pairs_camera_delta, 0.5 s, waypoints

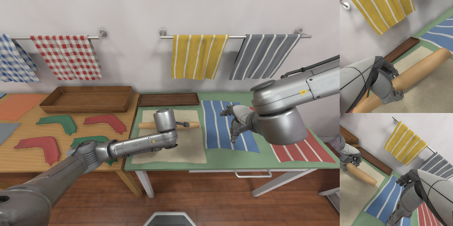R 237 54 524, 0 56 83, 0 -83 56, 104, tips 9 -10 133, 25 112 135, 7 113 135, -11 113 131. L -2 65 702, 1 61 79, 1 79 -61, 36, tips 14 -24 134, 25 -76 135, 6 -76 135, -11 -76 131. Base. Head 0 46. Camera 1427, 0 -70 -72

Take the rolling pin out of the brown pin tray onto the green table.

R: position x=+0 y=+0 z=+0 rotation rx=+0.0 ry=+0.1 rz=-0.1 thumb thumb_x=+0 thumb_y=+0 thumb_z=+0 index index_x=+0 index_y=+0 index_z=+0 ring ring_x=+0 ring_y=+0 ring_z=+0 | L: position x=+0 y=+58 z=+0 rotation rx=-0.7 ry=+0.0 rz=+0.3 grip=-15 thumb thumb_x=+1 thumb_y=-28 thumb_z=-8 index index_x=-2 index_y=+15 index_z=-4 middle middle_x=+0 middle_y=+8 middle_z=-3 ring ring_x=+0 ring_y=+4 ring_z=-1 | base forward=-1 left=+0 turn_left=+0.0
